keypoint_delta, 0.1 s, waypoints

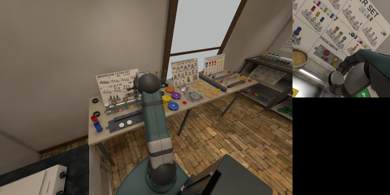R -101 606 750, 0 100 0, -23 0 97, 33, tips 16 21 124, 24 69 125, 6 70 125. Base. Head -38 41. Camera 709, 0 65 76, 100 0 0

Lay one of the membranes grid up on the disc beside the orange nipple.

R500500499497499516504499487t501510498i499493498m500496499 B500500499 E502499
